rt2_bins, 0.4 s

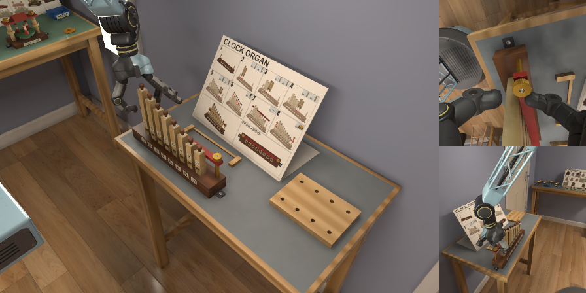R 627 182 118, -8 -23 -97, 94 -33 0, 30, tips 0 -26 158, 30 122 160, 0 27 161, -30 115 166. Camera 124 -609 796, 54 49 -68, 67 -74 0

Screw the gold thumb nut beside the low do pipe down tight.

0 134 125 128 128 128 128 210 128 128 128 128 128 128 128 130 129 128 128 128
